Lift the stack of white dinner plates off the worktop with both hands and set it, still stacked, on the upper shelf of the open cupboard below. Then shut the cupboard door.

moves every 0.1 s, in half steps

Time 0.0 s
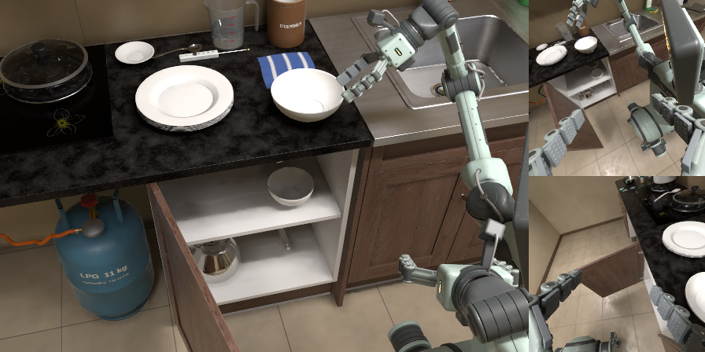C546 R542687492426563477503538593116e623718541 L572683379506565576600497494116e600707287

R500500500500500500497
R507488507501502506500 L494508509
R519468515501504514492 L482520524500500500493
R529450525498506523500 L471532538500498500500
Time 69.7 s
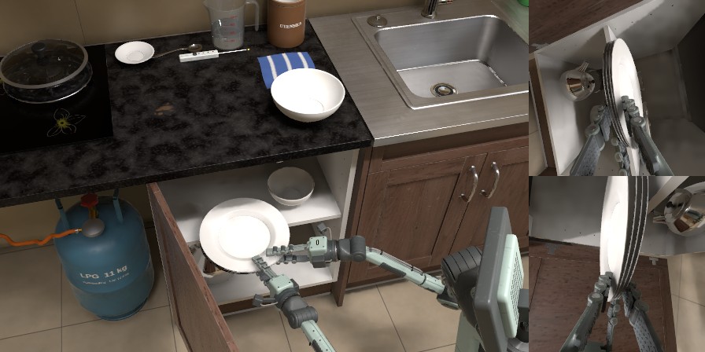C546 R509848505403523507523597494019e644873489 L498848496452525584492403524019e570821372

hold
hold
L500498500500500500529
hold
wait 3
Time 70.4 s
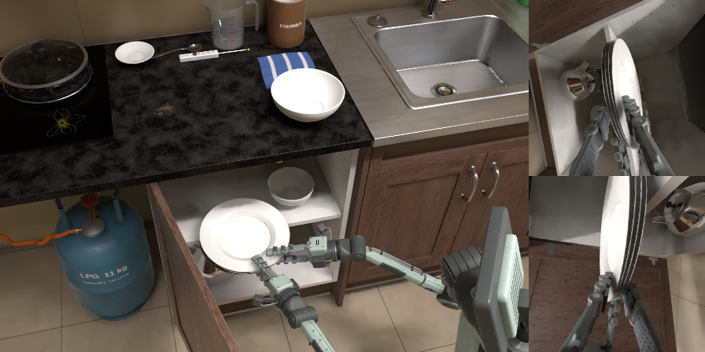C546 R509848505403523507523597494020e644873489 L498848496452525584492403524026e570821372

hold
hold
hold
R498494500502500500500 L502500498
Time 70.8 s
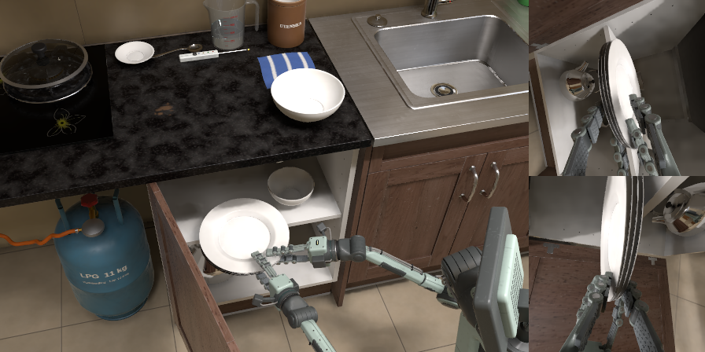C546 R509848505403524506524597494019e644873490 L498848496452525584492403524048e570821372

R489494506502502500500 L503498495500500502500
R478494515502504500500 L503498493
R470496524502508500500 L504500491
R467496529502510500500 L506500489
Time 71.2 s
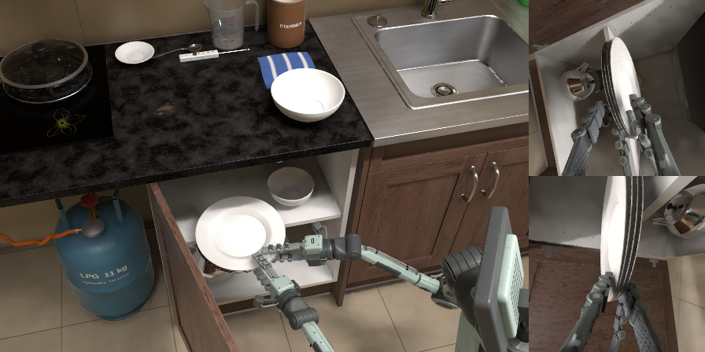C546 R505848507403524509523597493019e639874490 L499848495452525584493403524048e570823370

R464498532502512498500 L507500486
R462498532504512497500 L509498486
R462498534505512497500 L509500484
R462498534503512495500e443506491 L509498484
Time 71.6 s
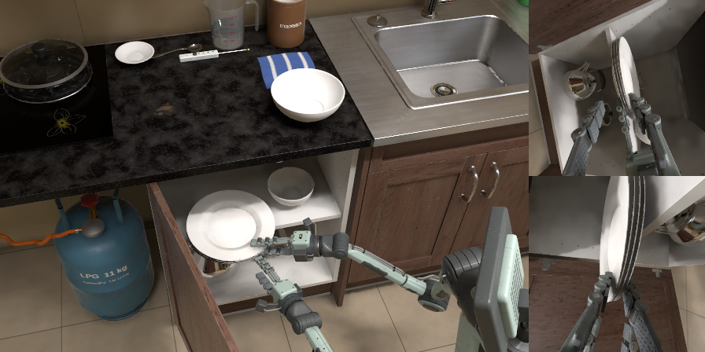C546 R497848514404523516522597491020e629875489 L500848491452525584492403524048e571827366

R462496534503512495500 L509498486
R462496534504512497500 L509500484
R464498536504512497500 L509498484
R464496536504512497500 L509498482
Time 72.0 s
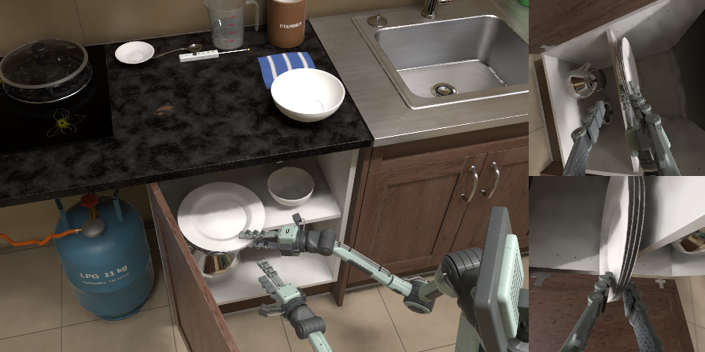C546 R488848521406523523521597490019e618875488 L502848488452525584492403524048e572831361

R464496536501512496500 L511498482
R464496536501512496500 L510500480
R467496537504512497500e450494496 L510500480
R469496539504510497500e452492495 L512500479e501508475
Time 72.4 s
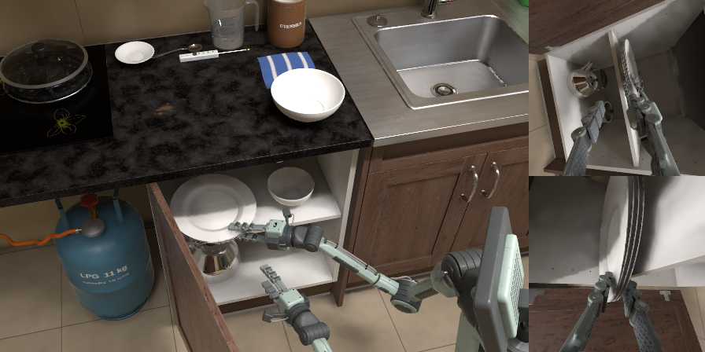C546 R480848529408523531520597488019e608874487 L505848484452525584493403524048e573834356

R469496541503510495500e455488501 L512498479
R471496540501510496500 L512498479
R475496536502508498500 L512500479
R482496532502508498500 L512500479
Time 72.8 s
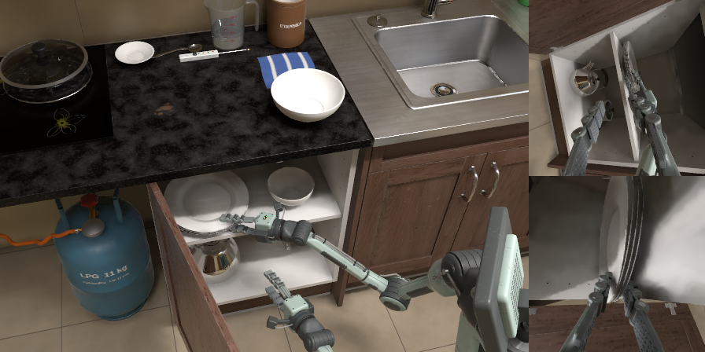C546 R473848537409523536519597487019e600872488 L507848479452525584492403524048e574837351

R487494525 L509500484
R491496518503504495500 L506498489
R496496509 L503498495
hold
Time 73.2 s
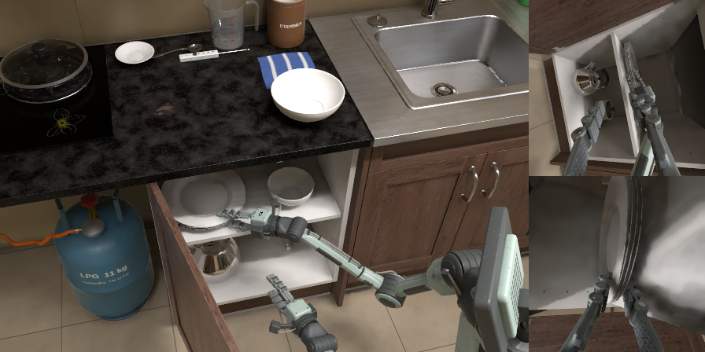C546 R471848541410523538520597486019e598870489 L509848476452525584492403524048e575838348

hold
R500496500502502498500
hold
hold
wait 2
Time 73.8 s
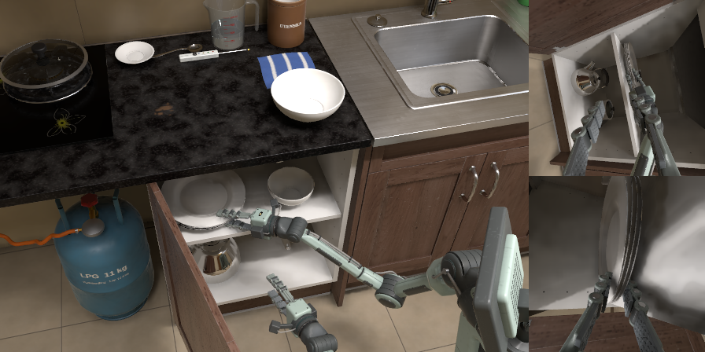C546 R471848541410523538520597486019e598870489 L509848476452525584492403524048e575838348

hold
hold
hold
hold
hold
L500500500
hold
hold
hold
L500498500
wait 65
R500498500500500500500
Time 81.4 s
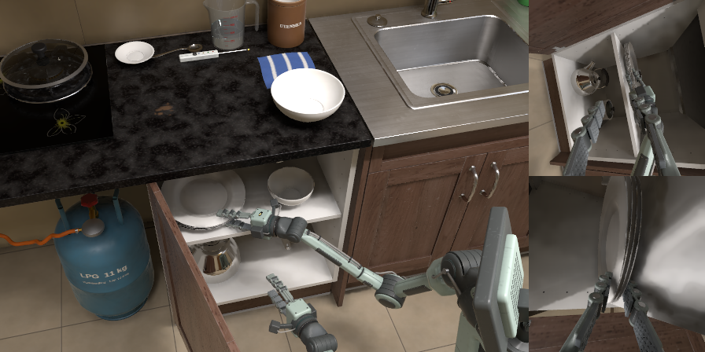C546 R471848541411523538520597486019e597870489 L509848477452525584492403524048e575838348

hold
hold
hold
R500496500502500498525 L500498500500500500496
hold
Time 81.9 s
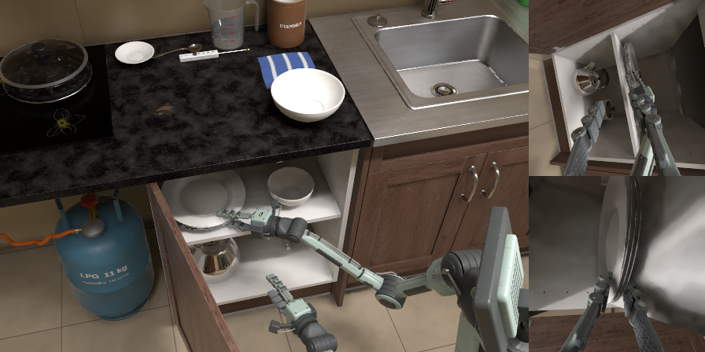C546 R471849541410523538519597486019e598871489 L509848477452525584492403524048e575838348

hold
hold
hold
hold
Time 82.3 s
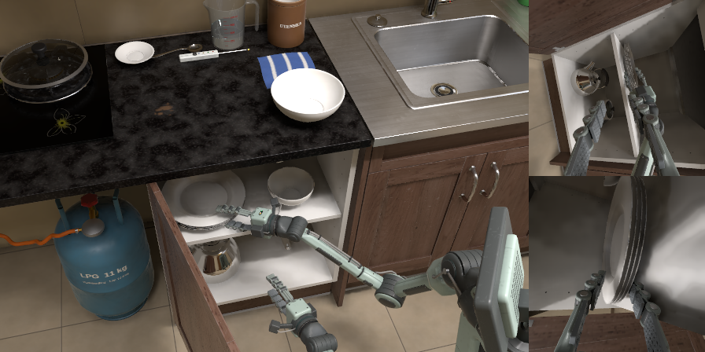C546 R471847541411523538519597487043e597870489 L509848477452525584492403524044e575838348

R501506496 L502502500
R515504491499500496500 L509500486
R533502483 L516500468
R554500475 L526500448
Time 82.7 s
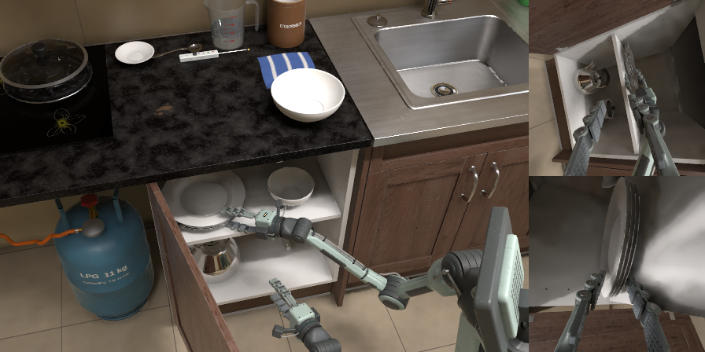C546 R476848539411524538521597487043e600871488 L511848472452525584492403524044e576840345

R567498466 L536498434e520518429
R554480453498500492500 L538482435e516508429
R529458441495498483500 L536466446500500498500e511498443
R505440434493498475500 L531452459498500498500e502486459
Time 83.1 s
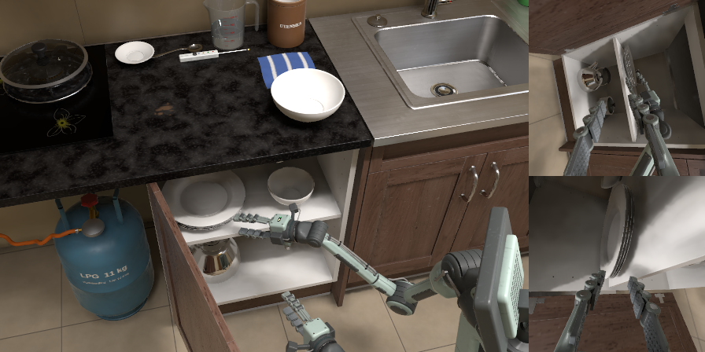C546 R486842528413533537529595485044e606874486 L520843459452525584492403524044e581843331

R489434433493498473500 L525448471495498497500e494478473
R481432435491498473500 L520446480495498497500e490474482
R479430435490496471500 L520444480e489472484
R481430435490496471500 L520444480498498498500
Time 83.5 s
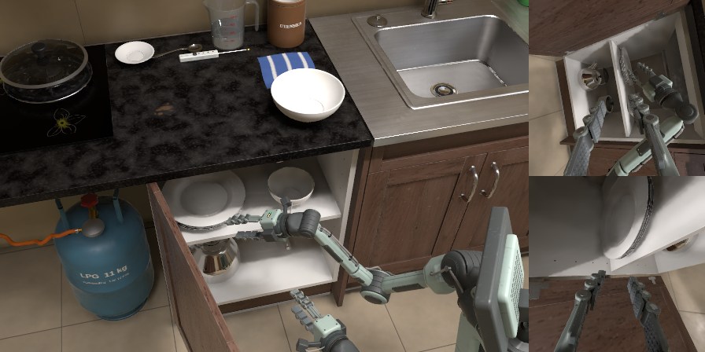C546 R483827513421552533548585480044e585865489 L525831454451528582490404527044e579838326

R481432435491496473500e394426499 L520444480495498497500
R482436438491496475500e402424489 L519448482495498497500
R485442446493496477500e416424486 L517452482
R489454457494496481500 L514464487498500498500
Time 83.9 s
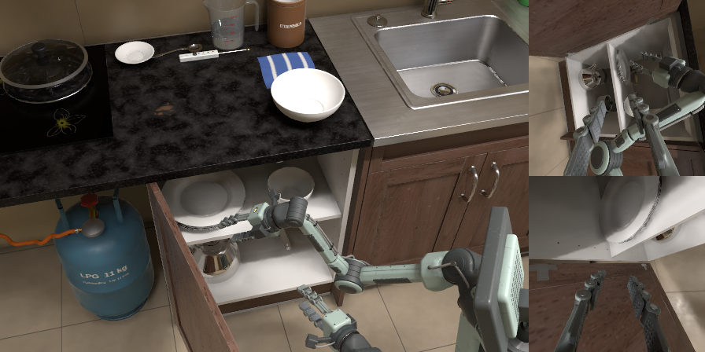C546 R479814500432568528564574477044e564848487 L529820449450531581488405529044e577832323

R491466467495496487500 L510472490498500498500
R494482481496498493500 L505486495
hold
hold
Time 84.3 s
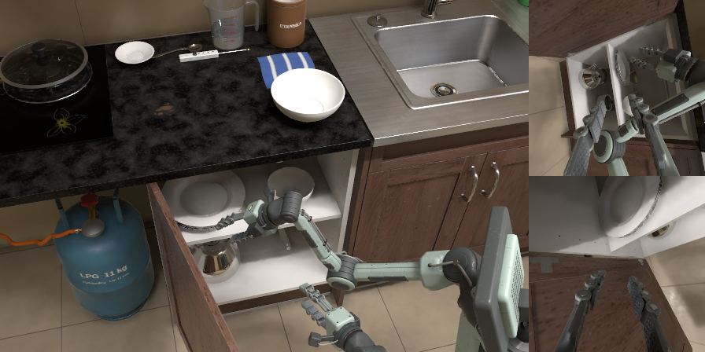C546 R479810497435572526567570476044e558842485 L530817449450532581487406530044e576829322

hold
hold
R500494500 L500494500
R500480500e498480500 L500480500e498478498
R500464500e500464500 L502464500e498462498
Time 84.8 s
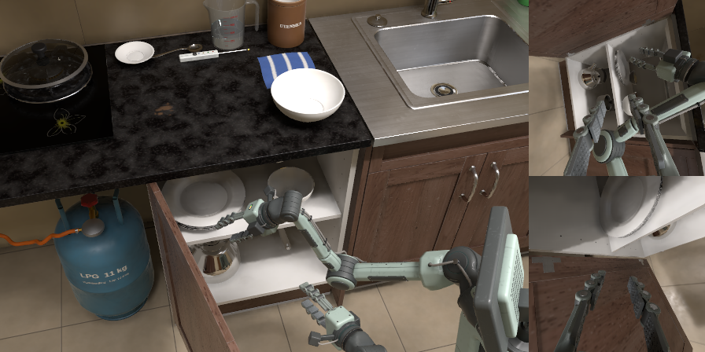C546 R478809497435571526567570476044e558840485 L530815449451532581487405530044e576828322

R500452500e498454500 L502452500e498454500
R500452500e496454501 L500454500e498456502
R500456500e498456500 L500456500e498458502
R500458500e500458500 L500458500e498458500
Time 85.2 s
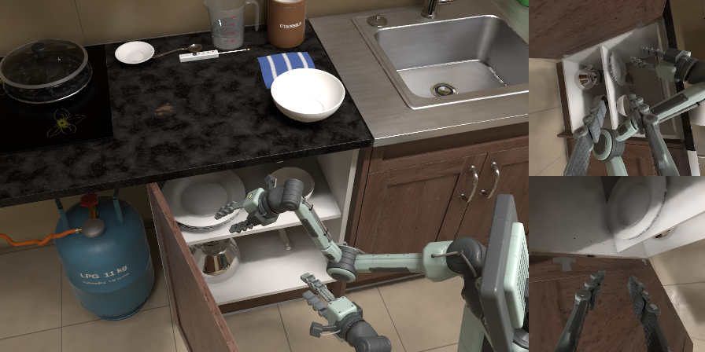C546 R479798497435571526567570476044e557830486 L530805449450532581487405530044e575818322

R500460500e500460500 L500460500e500458500
R500462500e502460500 L500462500e500460500
R500460500e500458500 L500458500e500458500
R500460500e500460500 L500460500e500460500
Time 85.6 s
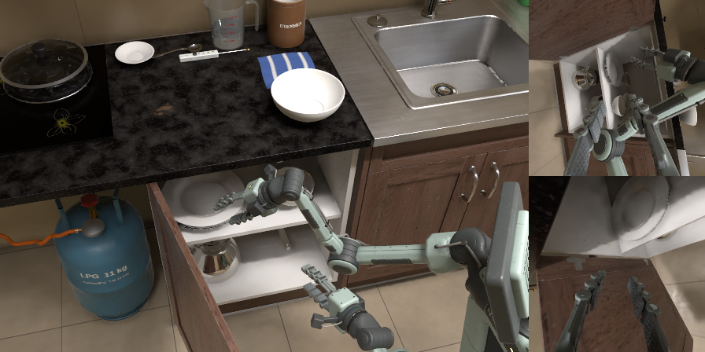C546 R479789497435571526567570476044e557821486 L530796449450532581487406530044e575809322

R500460500e500460500 L500460500e500462500
R500464500e502462500 L500464500e502464500
R500474500e506470499 L500474500e504466499
R500488500 L500488500
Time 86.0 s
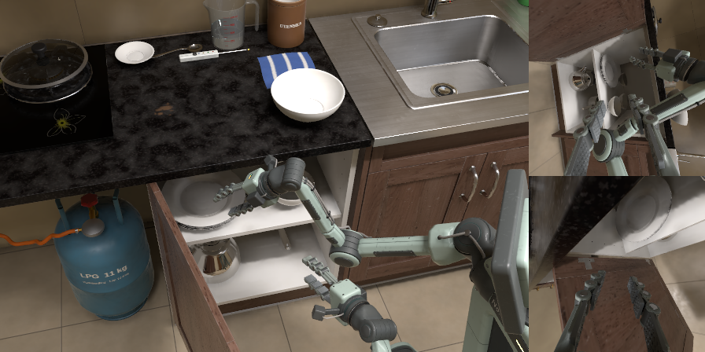C546 R479781497435571526567570476044e558813485 L530788449450532581487406530044e576800322

hold
L498502500
hold
hold
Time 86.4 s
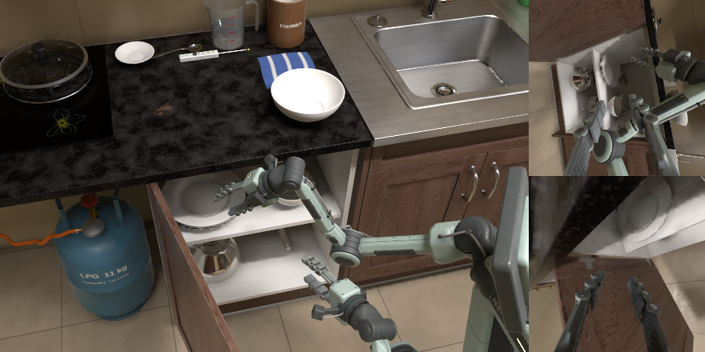C546 R479781497435571526567570476044e558813485 L530788449450532581487405530044e576800322

R495484485500500498497 L505488495498500500500
R490466469500500498495e482462512 L510478490
R486456460e493434565 L512472487496498499500
R487460458500500498500e500422582 L512472487494498499500
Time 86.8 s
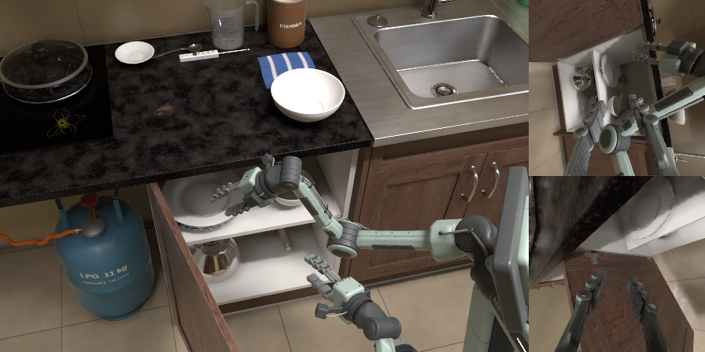C546 R477775491436572527568570476039e556805491 L531784447450534580487406532044e575797321

R487460456497498496496e494416560 L514472487496500499500
R482446442497498496500e483402538 L516464480495498497500
R478434429497500496496e476386521 L520456478493498497500
R476428423497500496500e471380500 L524450475492498500500
